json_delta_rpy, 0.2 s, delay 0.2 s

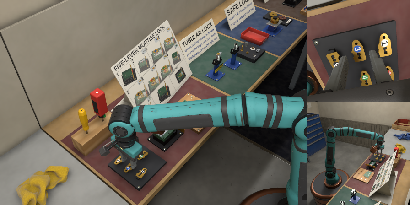R 640 332 57, 0 0 -100, 100 -6 0, 38. Base. Camera 143 780 1014, 45 -55 -70, -79 -62 -3

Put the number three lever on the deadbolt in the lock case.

{}
